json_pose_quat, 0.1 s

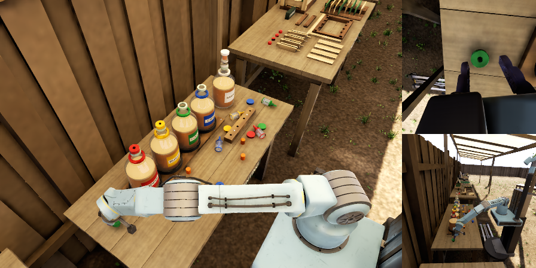R 707 321 68, 32 10 -94, 30 -95 0, 50. Base. Camera 146 491 1050, 39 -55 -74, -83 -56 -3
{"arm": {"position": [0.707, 0.321, 0.068], "rotation": [0.024, -0.974, -0.149, -0.170], "gripper": 0.050}, "base": [0.000, 0.000, 0.000]}

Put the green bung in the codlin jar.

{"arm": {"position": [0.707, 0.321, 0.065]}}
